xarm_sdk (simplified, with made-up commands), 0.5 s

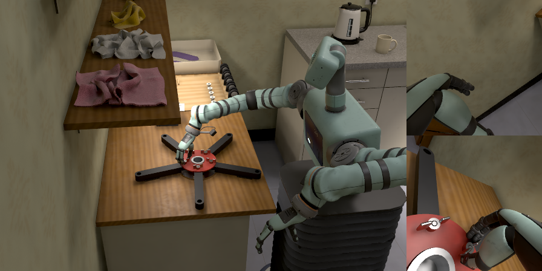R 540 -259 60, 0 -1 -100, 80 60 0, 23, tips 8 20 104, 20 55 105, 7 57 106. L 360 470 311, 0 0 -100, -98 -18 0, 81, tips 13 10 103, 18 -89 104, 3 -90 105. Base. Camera 629 1224 1123, -9 -84 -54, -99 11 0
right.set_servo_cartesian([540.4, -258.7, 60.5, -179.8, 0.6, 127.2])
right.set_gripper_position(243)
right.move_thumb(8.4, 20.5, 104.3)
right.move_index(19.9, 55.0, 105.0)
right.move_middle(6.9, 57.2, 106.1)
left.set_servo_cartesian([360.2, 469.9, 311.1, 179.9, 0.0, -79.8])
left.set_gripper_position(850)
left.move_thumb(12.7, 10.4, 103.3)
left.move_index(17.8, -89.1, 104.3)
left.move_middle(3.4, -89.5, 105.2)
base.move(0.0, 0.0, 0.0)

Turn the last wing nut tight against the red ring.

right.set_servo_cartesian([542.4, -263.5, 61.5, -179.8, 0.5, 151.1])
right.set_gripper_position(399)
right.move_thumb(13.0, 14.2, 104.3)
right.move_index(19.9, 63.4, 105.0)
right.move_middle(5.1, 65.1, 105.4)
left.set_servo_cartesian([360.6, 469.3, 311.2, 179.8, 0.1, -79.8])
left.move_thumb(12.7, 10.3, 103.3)
left.move_index(17.8, -89.0, 104.3)
left.move_middle(3.4, -89.5, 105.3)
base.move(-0.1, 0.1, 0.0)
